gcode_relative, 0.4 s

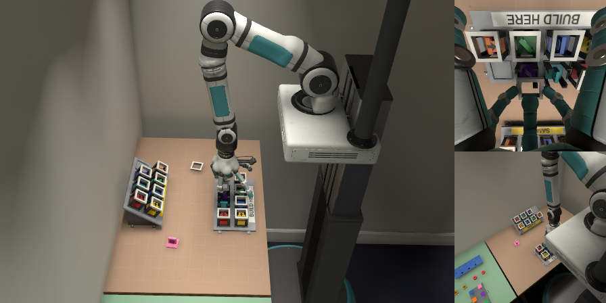R 341 -5 935, 1 1 -100, 81 58 1, 97, tips 0 -119 127, 111 -36 129, 19 24 148, 12 -17 93, -28 -9 148. Base. Camera 361 1299 2219, -1 -76 -65, -100 0 3

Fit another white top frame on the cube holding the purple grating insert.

G91 G1 X-4.7 Y-5.5 Z-3.2 A-0.2 B0.2 C0.4 S82.2
